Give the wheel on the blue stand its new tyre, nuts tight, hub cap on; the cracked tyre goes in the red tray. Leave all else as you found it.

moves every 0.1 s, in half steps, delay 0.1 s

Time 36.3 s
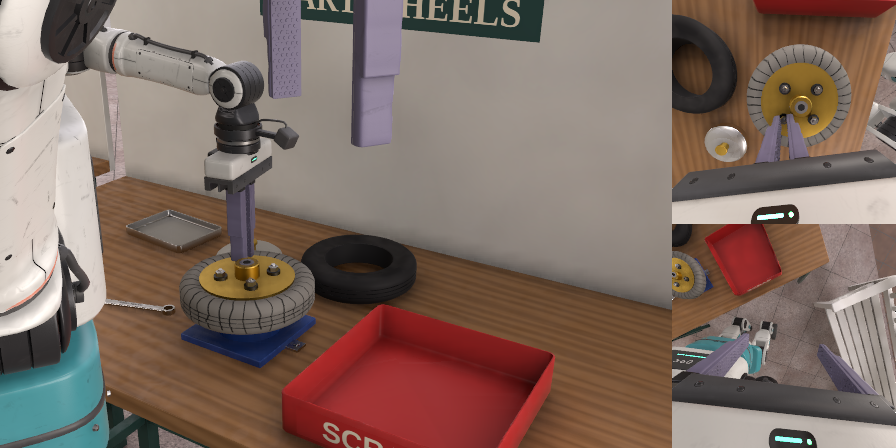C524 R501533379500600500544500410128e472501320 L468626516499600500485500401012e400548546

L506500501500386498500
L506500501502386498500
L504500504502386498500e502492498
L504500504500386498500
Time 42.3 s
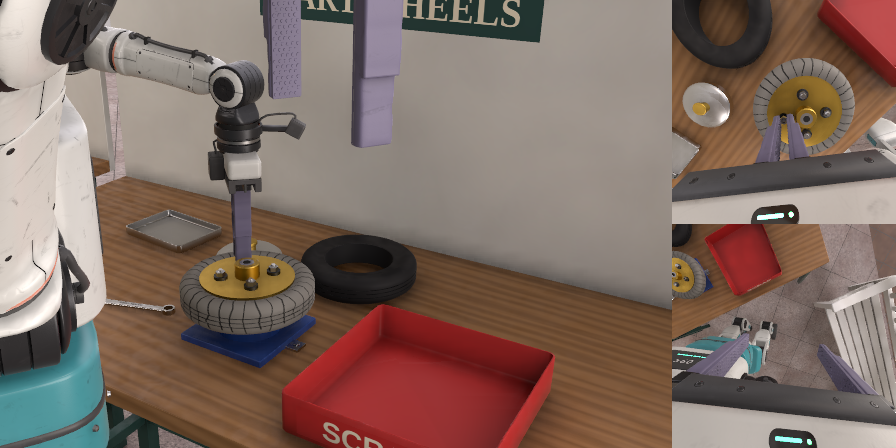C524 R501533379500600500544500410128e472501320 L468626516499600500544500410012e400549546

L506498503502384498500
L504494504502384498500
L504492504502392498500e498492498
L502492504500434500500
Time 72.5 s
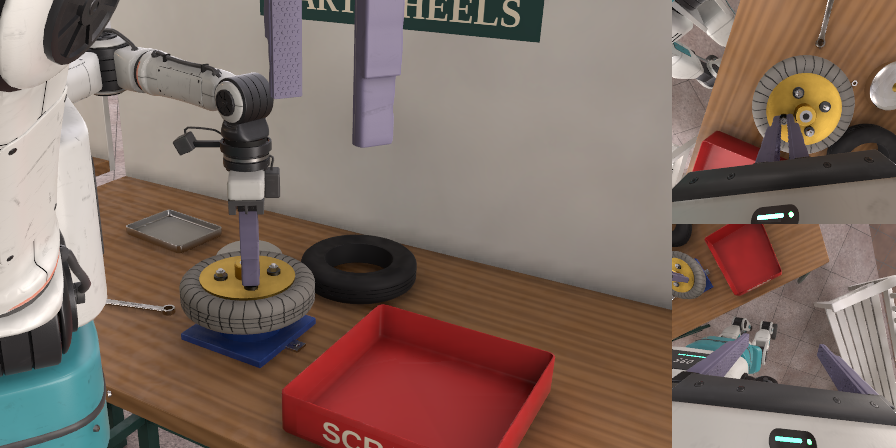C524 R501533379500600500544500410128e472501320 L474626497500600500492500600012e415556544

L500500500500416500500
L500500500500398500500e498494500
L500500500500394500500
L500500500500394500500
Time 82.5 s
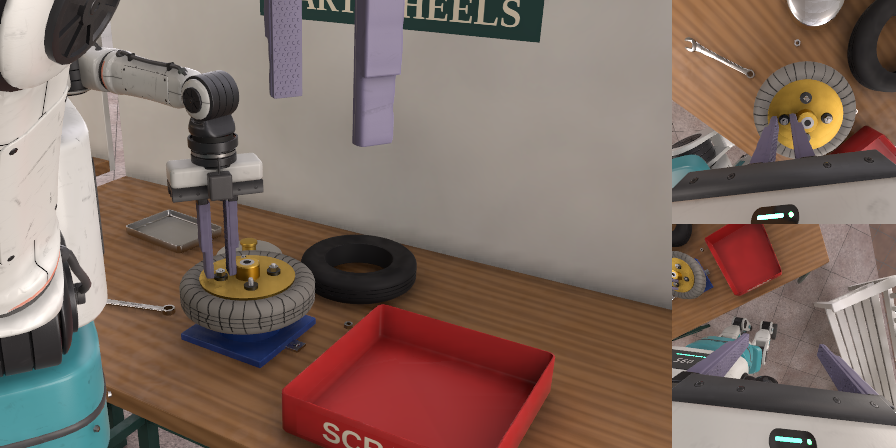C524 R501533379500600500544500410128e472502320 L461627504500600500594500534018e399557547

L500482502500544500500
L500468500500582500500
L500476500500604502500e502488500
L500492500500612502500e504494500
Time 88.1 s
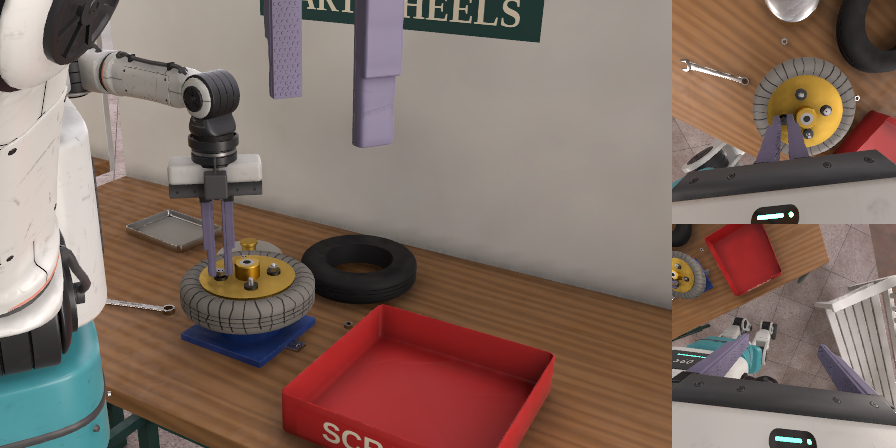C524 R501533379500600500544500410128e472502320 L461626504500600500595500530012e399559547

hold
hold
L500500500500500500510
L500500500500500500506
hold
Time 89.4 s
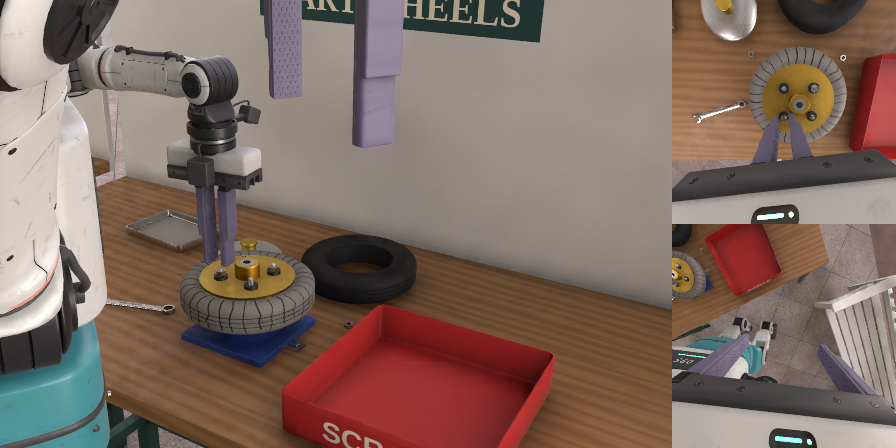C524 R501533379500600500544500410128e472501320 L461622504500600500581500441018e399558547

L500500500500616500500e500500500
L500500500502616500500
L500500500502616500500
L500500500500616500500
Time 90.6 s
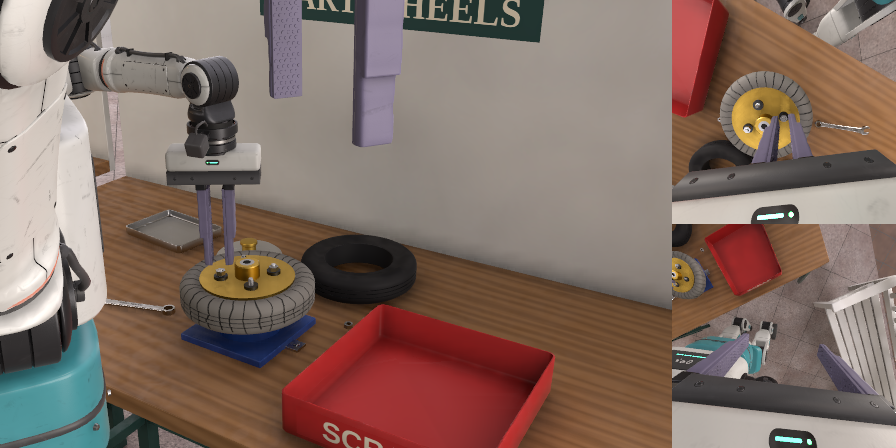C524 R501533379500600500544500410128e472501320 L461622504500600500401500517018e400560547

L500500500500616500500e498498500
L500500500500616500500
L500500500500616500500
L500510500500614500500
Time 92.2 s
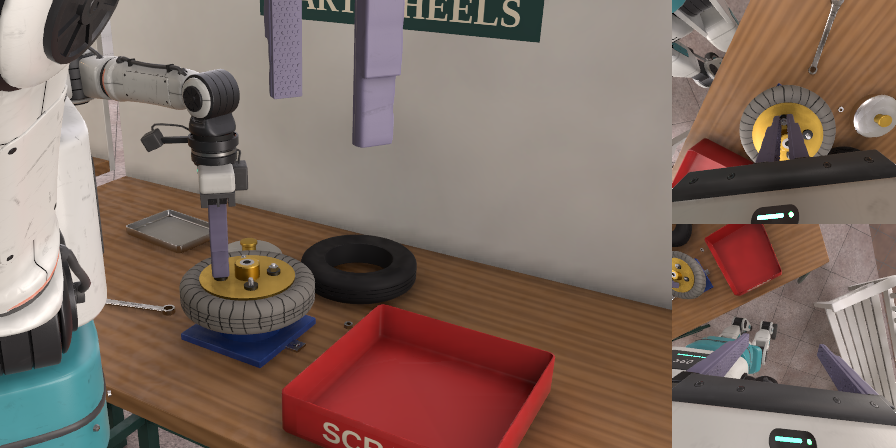C524 R501533379500600500544500410128e472501320 L461626504500600500460500592012e400562547

L500500500500386500500
L500500500500386500500
L500500500500386500500e498498502
L500500500500386500500
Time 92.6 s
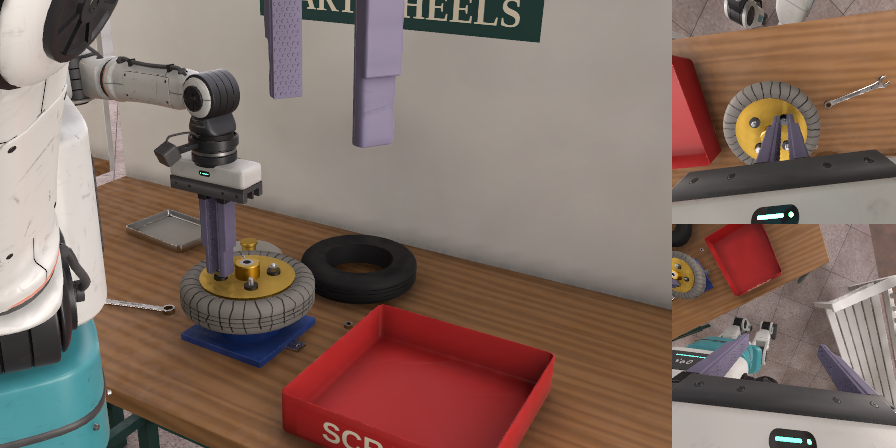C524 R501533379500600500544500410128e472501320 L461626504500600500404500529012e400561547

L500500500500386500500
Re500502500 L500500500500386500500e500496500
L500500500500386500500
L500500500500386500500
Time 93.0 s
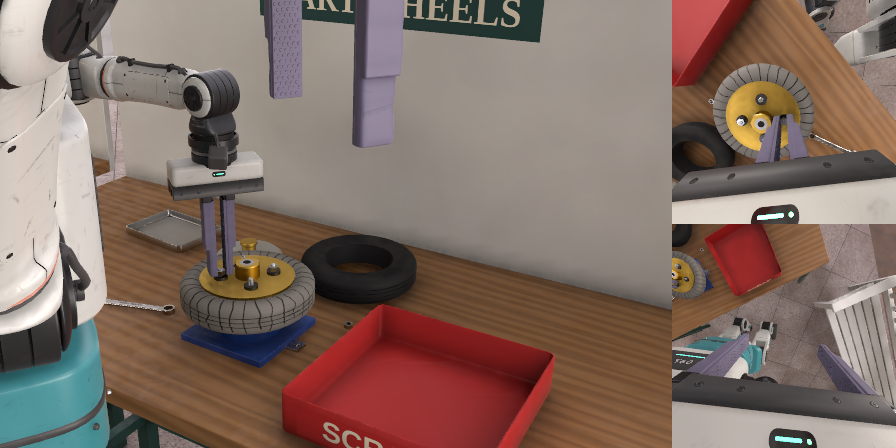C524 R501533379500600500544500410128e472501320 L461626504500600500416500445012e399561547

L500500500500388500500
L500500500500388500500e500496500
L500500500500386500500
L500500500500386500500
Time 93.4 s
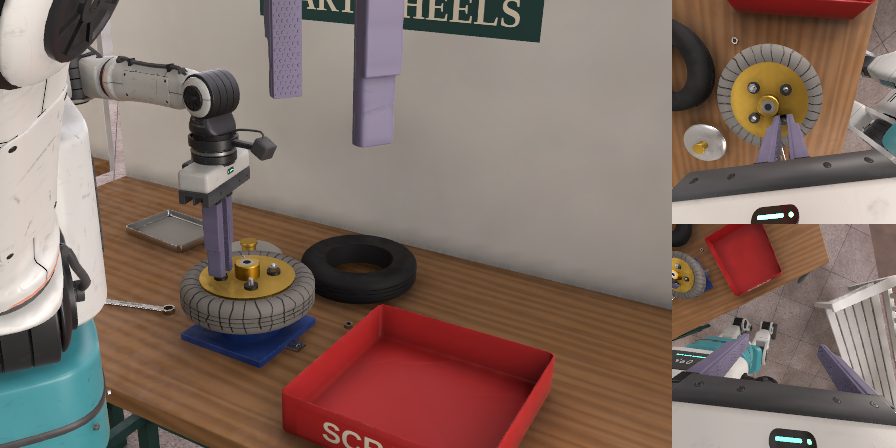C524 R501533379500600500544500410128e472501319 L461626504500600500488500401012e399561547

L500500500500386500500
Re500502500 L500500500500386500500e500494500
L500500500500386500500
L500500500500386500500
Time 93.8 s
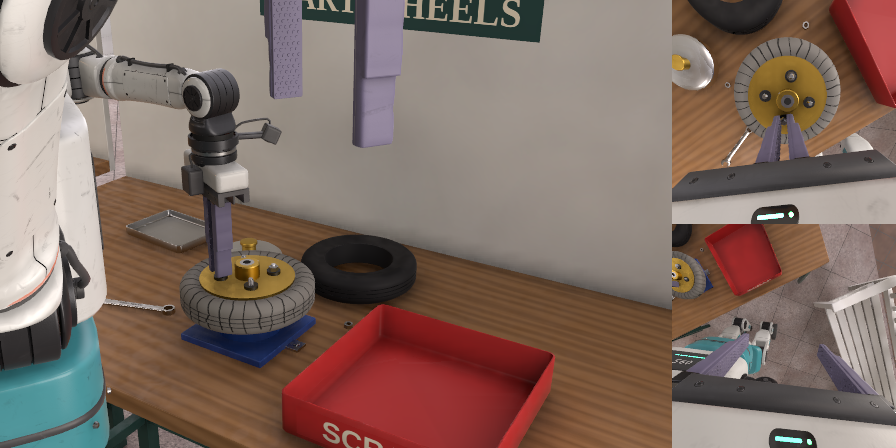C524 R501533379500600500544500410128e472501319 L461626504500600500568500427012e399561547

L500500500500386500500
Re500502500 L500500500500386500500e500496500
L500500500500386500500
L500500500500412500510
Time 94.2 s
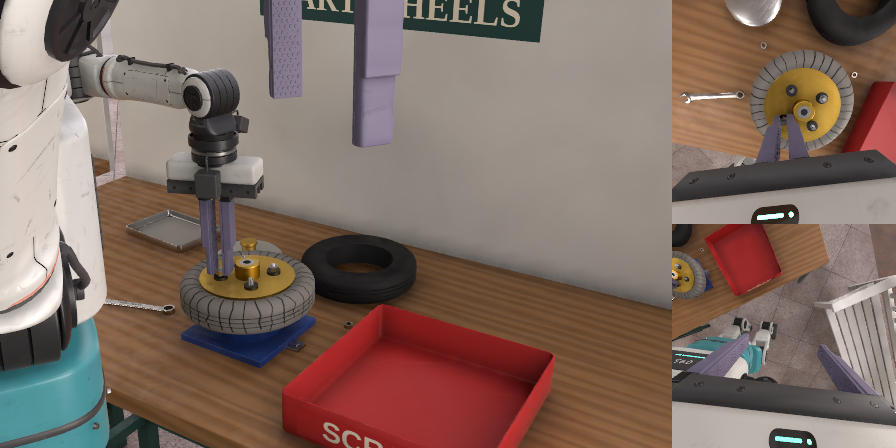C524 R501533379500600500544500410128e472501319 L461626504500600500600500506012e400560547

L500500500500460500506
hold
L500500500500500500500
L500492500500522500500
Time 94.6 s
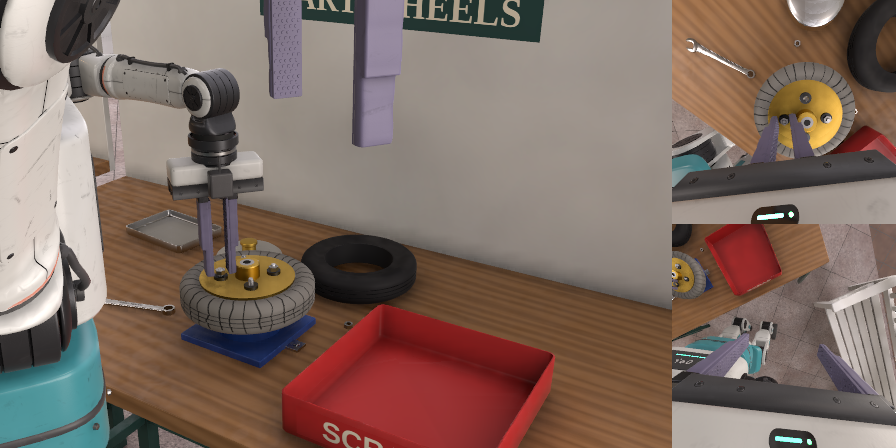C524 R501533379500600500544500410128e472501320 L461626504500600500594500534018e400561547

L500476500500564500500
L500472498500596500500
Re500502500 L500486500500610500500e500492500
L500498500500614500500e498494500
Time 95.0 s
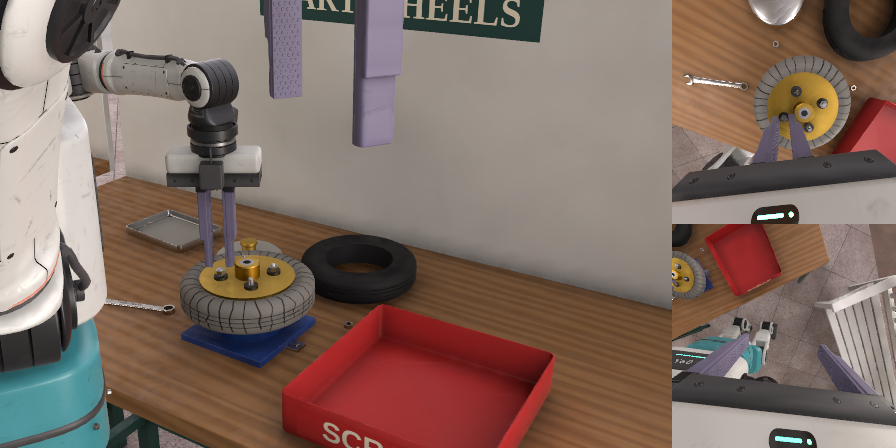C524 R501533379500600500544500410128e472501320 L461622504500600500598500481018e399559547

L500500500500616500500
L500500500500616500500
L500500500500616500500
L500500500500616500500
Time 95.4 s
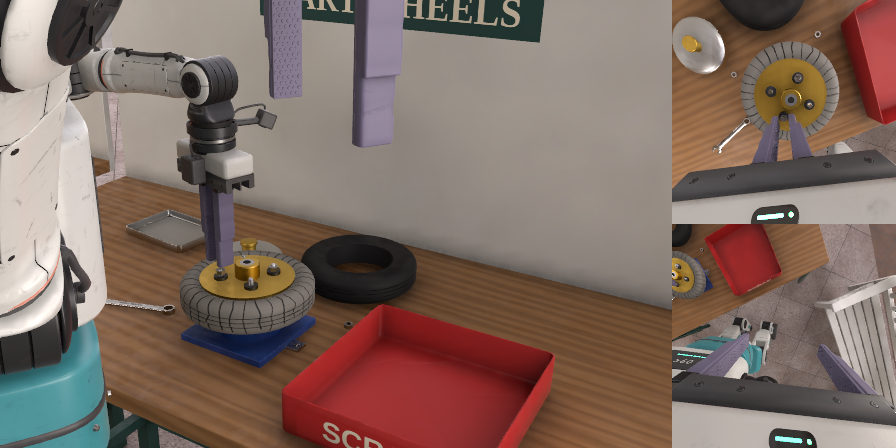C524 R501533379500600500544500410128e472502320 L461622504500600500548500412018e399560547

L500500500502618500500e500496500
L500500500502618500500
L500500500500616500500
L500502500500616502500
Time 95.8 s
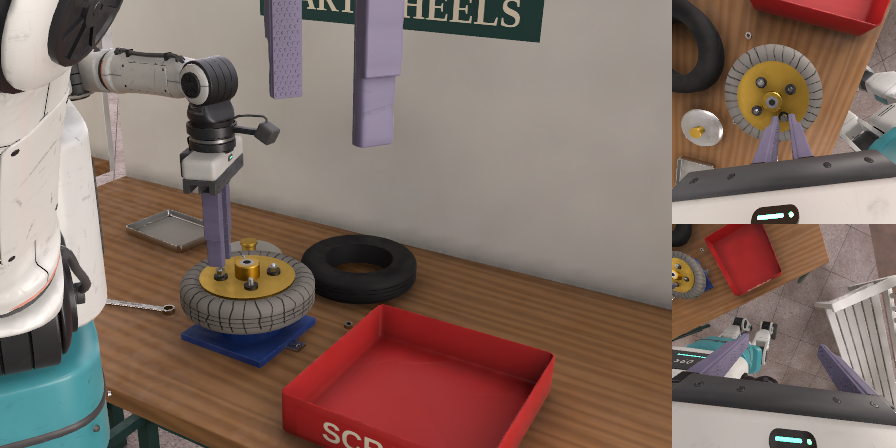C524 R501533379500600500544500410128e472502320 L461622504500600500461500408018e399560547

L500500500500616500500
L500500500500616500500e498496500
L498500500502616500500
L500500500500616500500
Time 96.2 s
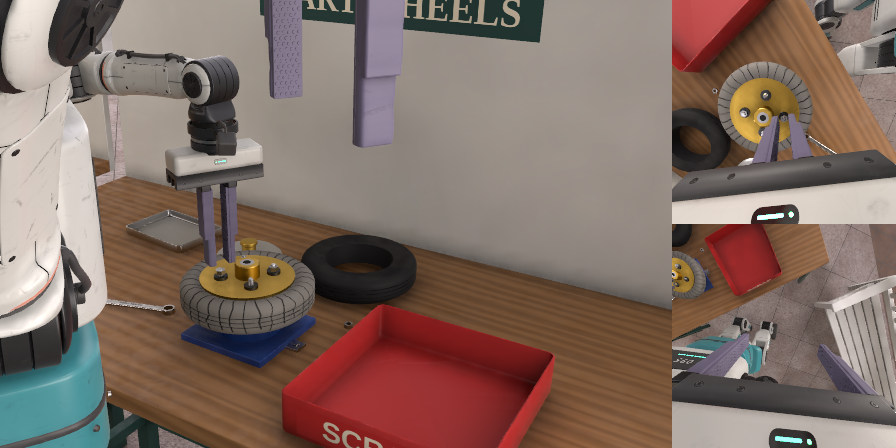C524 R501533379500600500544500410128e472502320 L461622504500600500404500473018e400560547

L500500500500618500500
L500500500500618500500
L500500500500616500500e496494500
L500500500500616500500
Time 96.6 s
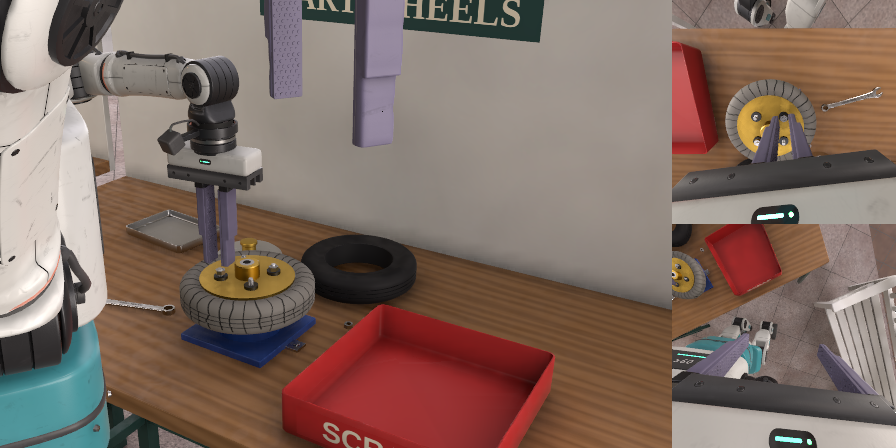C524 R501533379500600500544500410128e472502320 L461622504500600500419500558018e400561547

L500500500500616500500
L500508500500612500500
L500524500500606500500
L500526500500578500482
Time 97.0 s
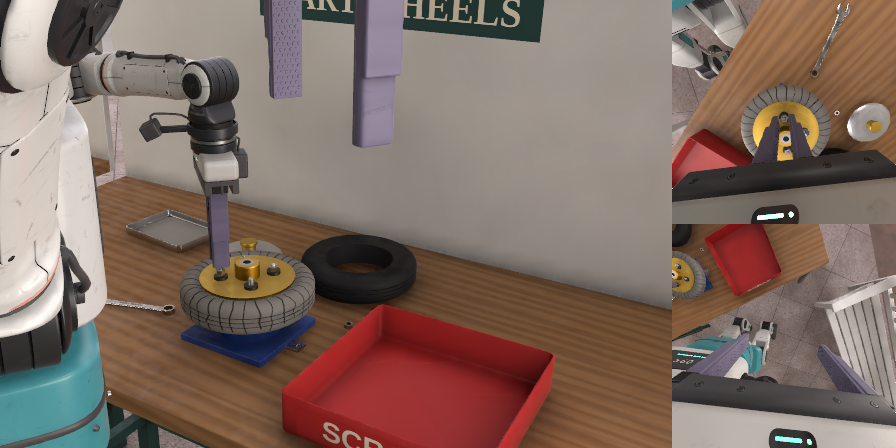C524 R501533379500600500544500410128e472502320 L461623504500600500492500600018e400562547

L500514500500536500500
hold
hold
hold
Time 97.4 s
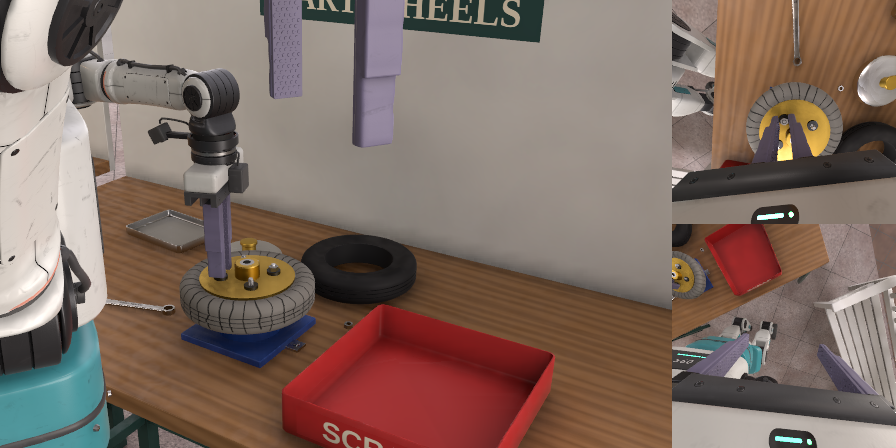C524 R501533379500600500544500410128e472502320 L461626504500600500518500598012e400563547

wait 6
L500500498
hold
hold
L500500498500452500500
L500500498500404500500e498492502
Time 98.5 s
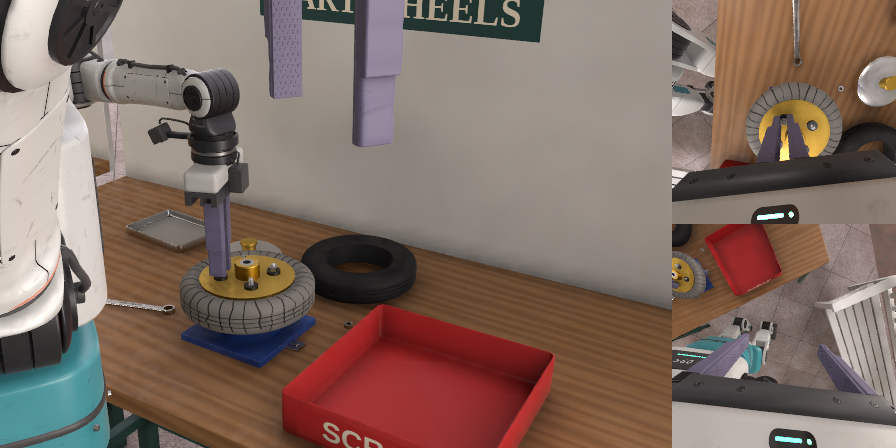C524 R501533379500600500544500410128e472502320 L461626504500600500512500599012e400563547

L500500498500388498500
L500500498500386498500
L500500498498386500500
L500500498498386500500
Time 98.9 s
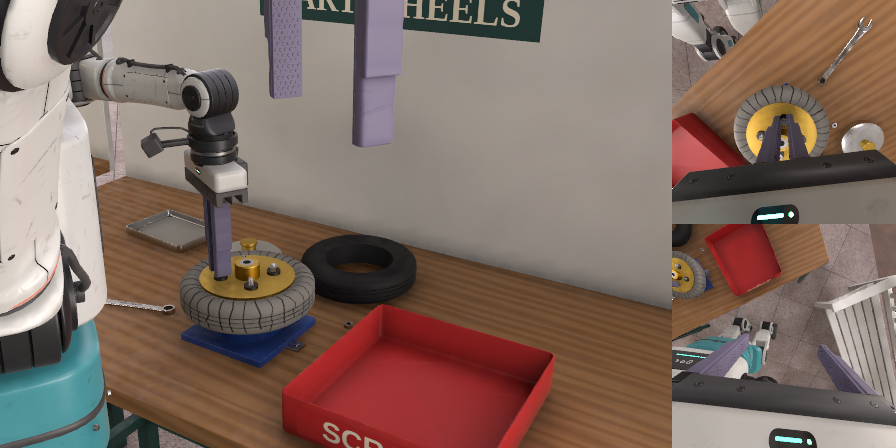C524 R501533379500600500544500410128e472502320 L461626504500600500434500575012e400563547

L500500498500386500500e498496502
L500500498500386500500
L500500498500386500500
L498500498500386500500
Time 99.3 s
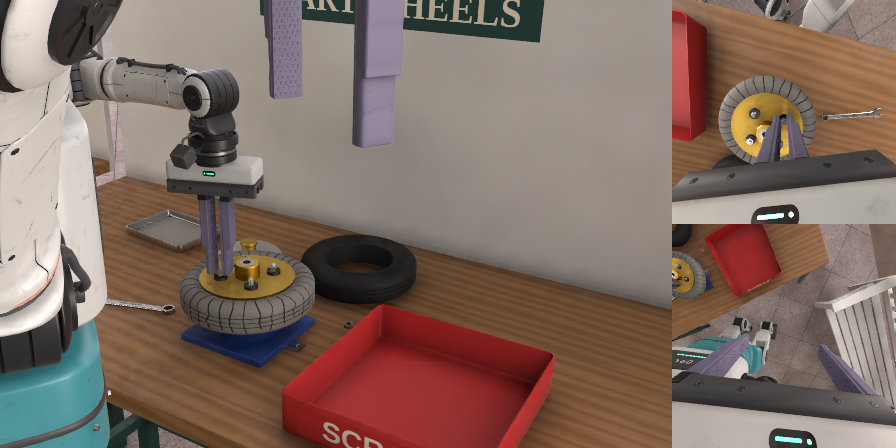C524 R501533379500600500544500410128e472502320 L461626504500600500400500497012e400563547

L498500498500386500500
L498500498500386500500e498492502
L498500498500386500500
L498500498500386500500
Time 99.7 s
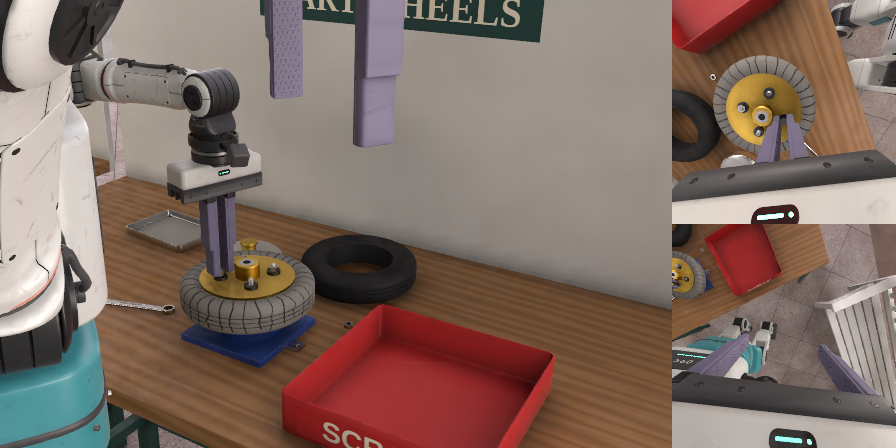C524 R501533379500600500544500410128e472501320 L461626504500600500438500421012e400562547

L498500498500388500500
L498500498500388500500
L498500498500386500500
L498500498500386500500e498494502
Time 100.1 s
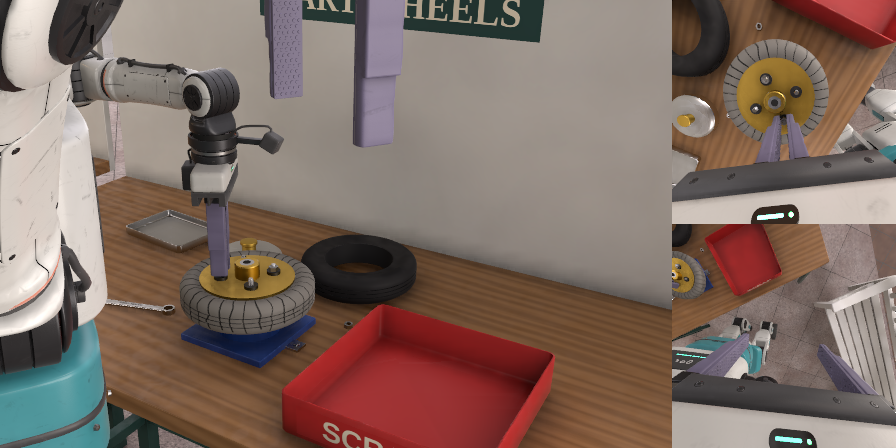C524 R501533379500600500544500410128e472502320 L461626504500600500520500402012e400563547

L498500498500386500500
L498500498500386500500
L498500498500386500500
L498500498500386500500
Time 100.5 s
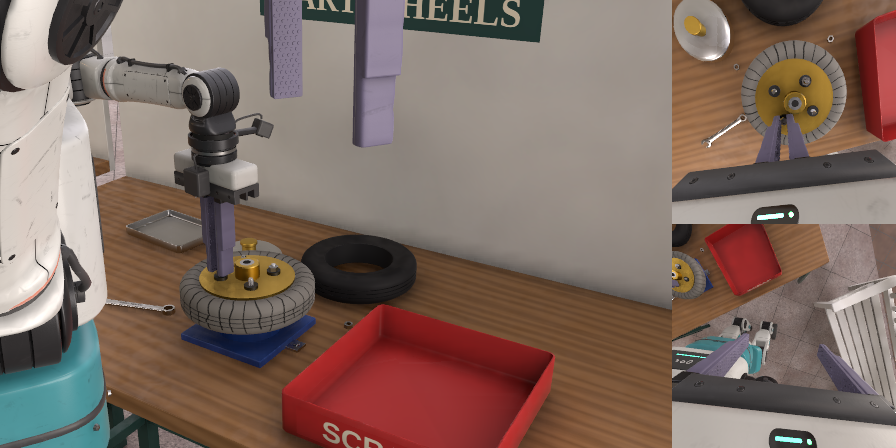C524 R501533379500600500544500410128e472502320 L461626504500600500588500453012e400562547

L498500498498386500500e500496500
L498500498498396500510
L498500498500436500506
L500500498500478500500
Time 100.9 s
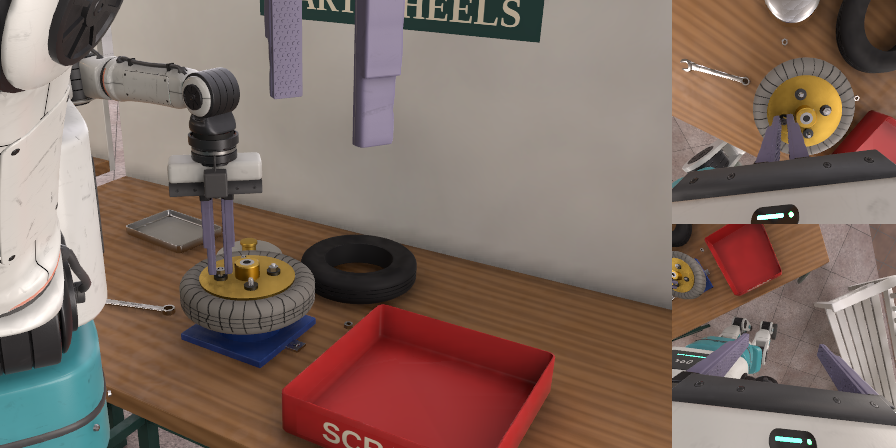C524 R501533379500600500544500410128e472502320 L461626504500600500595500530012e400562547

hold
L500498500500506500500
L500486500500542500500
L500472500500582500500
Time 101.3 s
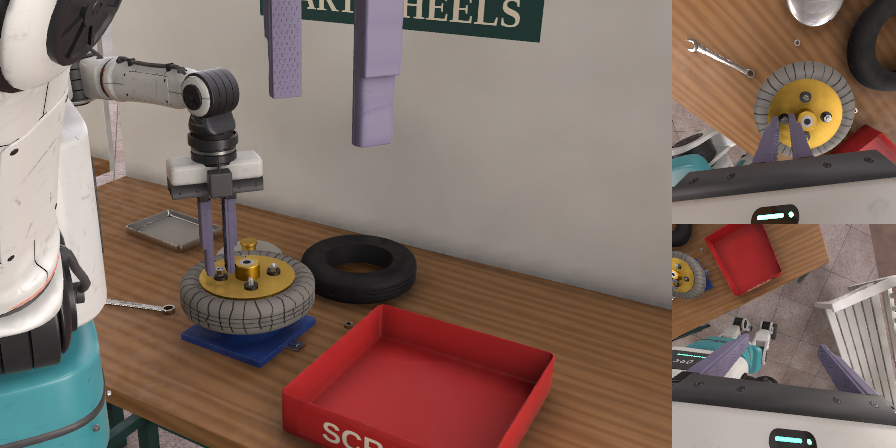C524 R501533379500600500544500410128e472502320 L461625504500600500596500528018e400562547

L500478500500604500500
L500494502500614500500e496496500
L500500500500616500500
L500500500500616500500
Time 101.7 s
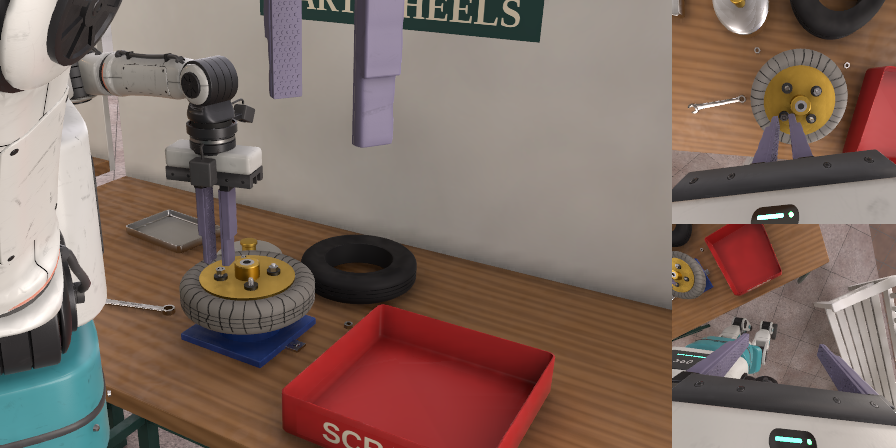C524 R501533379500600500544500410128e472501320 L461622504500600500587500450018e400561547

L500500500500616502500
L500500500500616500500e500500502
L500502500500618500500
L500500500500618500500
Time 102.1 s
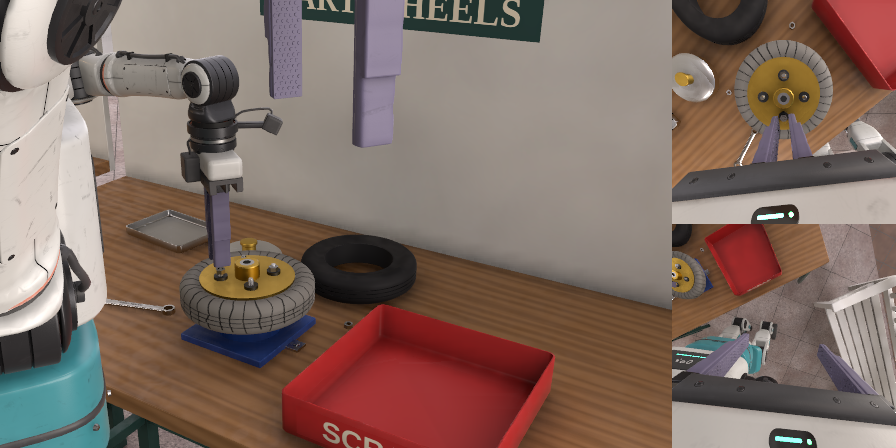C524 R501533379500600500544500410128e472501320 L461622504500600500516500401018e400562547

L500500500500616500500e500500502
L500500500500616500500
L500500500502616500500
L500500500500616500500e500500502
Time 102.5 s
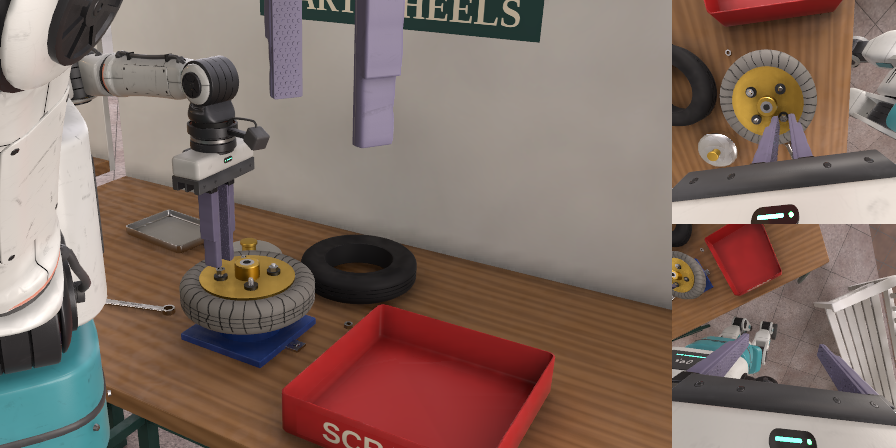C524 R501533379500600500544500410128e472502320 L461622504500600500433500426018e400562547

L500500500500616500500
L500500500500616500500
L500500500500618500500e498498502
L500500500500616500500
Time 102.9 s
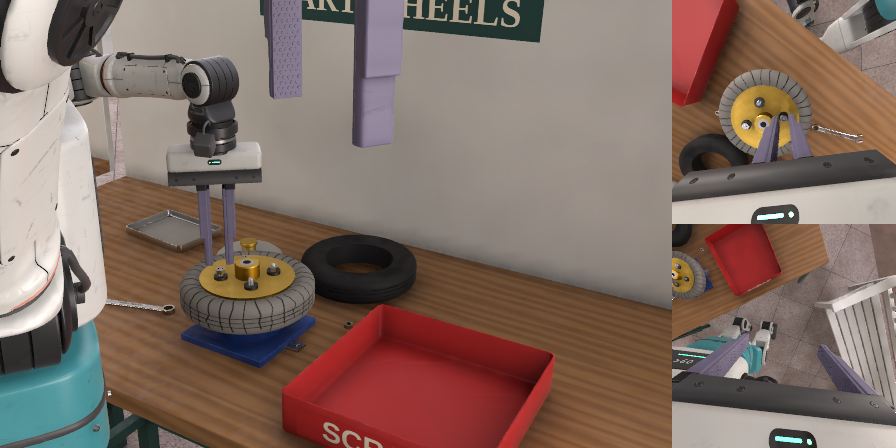C524 R501533379500600500544500410128e472502320 L461622504500600500400500506018e400562547

L500500500500616500500
L500500500500616500500
L500500500500616500500
L500502500500616500500e496498502
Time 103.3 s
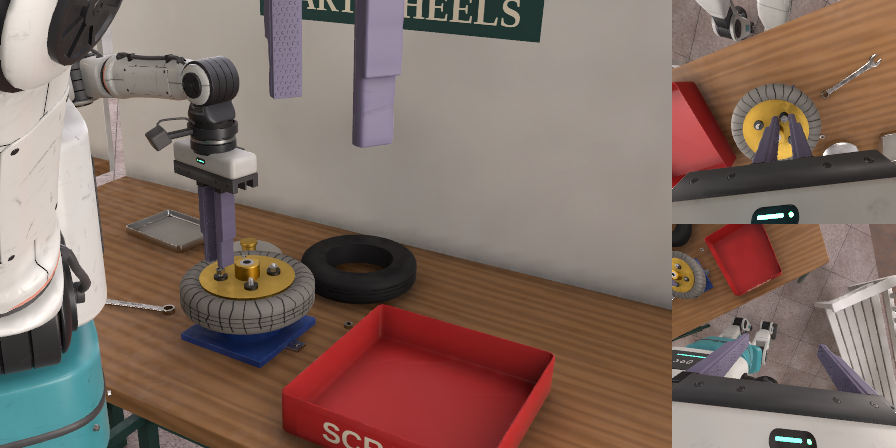C524 R501533379500600500544500410128e472502320 L461622504500600500442500581018e400563547

L500516500500610500500
L500528500500596500482
L500520500500558500500
L500506500500520500500
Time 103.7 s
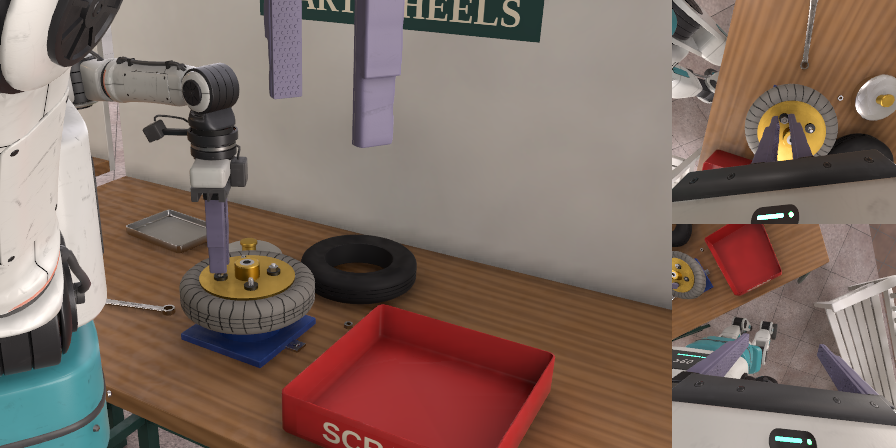C524 R501533379500600500544500410128e472502320 L461626504500600500514500599018e400564547

L500500500
hold
hold
L500500498498492500500
